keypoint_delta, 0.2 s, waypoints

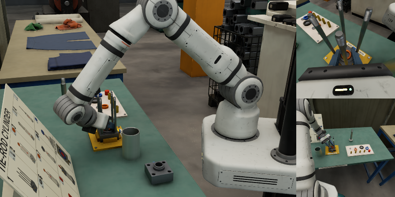R -136 517 991, 37 59 72, 89 0 -46, 35. Base. Camera 573, 0 39 92, 100 -1 0

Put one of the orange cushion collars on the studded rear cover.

R499500501491501504511500494 B500500500
